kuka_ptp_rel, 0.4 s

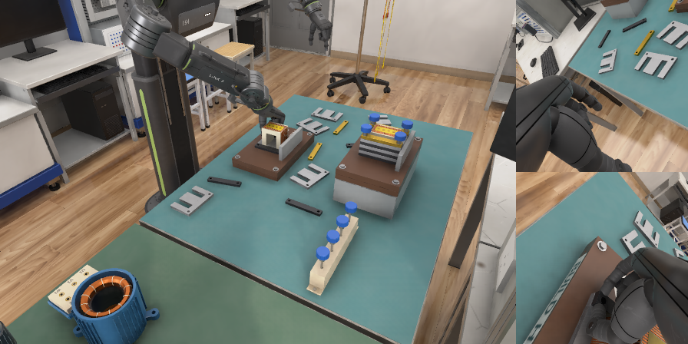R joints 86 44 -121 91 115 -32 -59, 496 -165 37, 6 -11 -99, 9 99 -11, 5, tips 14 27 91, 15 51 92, 5 38 53, -9 36 47, -18 35 42. L joints 58 83 -68 125 65 -50 27, 452 291 182, 0 0 -100, -93 37 0, 47, tips 12 2 104, 13 -79 106, 5 -36 62, -8 -33 55, -18 -32 50. Torso joints 740. Base. Camera 998 -1030 617, -44 69 -58, 86 52 -3

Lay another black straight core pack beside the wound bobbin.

R: GRIP(6.9)
R: SET_thumb({thumb_x -3.6, thumb_y -20.9, thumb_z 11.0})
R: SET_index({index_x -4.4, index_y 18.8, index_z 12.2})
L: GRIP(46.7)
